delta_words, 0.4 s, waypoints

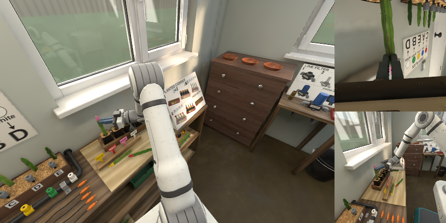R -358 518 544, -99 9 -14, 14 0 -99, 4. Camera 730, 0 64 77, 100 0 0

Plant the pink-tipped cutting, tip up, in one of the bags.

R down 4 close 4
